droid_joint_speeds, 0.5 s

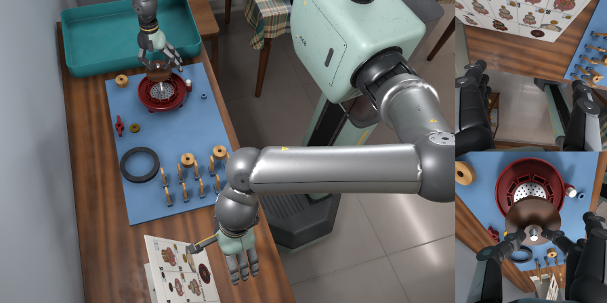R joints 112 64 -125 106 -65 11 -30, 490 -356 188, 3 17 -99, -95 32 3, 21, tips 0 -16 145, 23 83 143, 0 22 146, -23 83 143. L joints -40 136 36 100 -70 31 -135, 532 358 347, 0 0 -100, 0 -100 0, 126, tips 0 76 145, 23 -74 147, 0 -74 147, -23 -74 147. Torso joints 804. Base. Camera 664 555 1183, -23 -44 -87, -91 40 4

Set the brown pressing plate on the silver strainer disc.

[-0.36, 0.21, 0.00, -0.28, 0.54, 0.39, -0.41, 0.95, 0.000, 0.000, 0.000, 0.000, 0.000, 0.000, 0.000, 0.000, 0.000, 0.000, 0.000, 0.000, 0.00, 0.00, 0.00, 0.00, 0.00, 0.00, 0.00, 0.00, 0.000, 0.000, 0.000, 0.000, 0.000, 0.000, 0.000, 0.000, 0.000, 0.000, 0.000, 0.000, 0.000, 0.000, 0.000, 0.000]
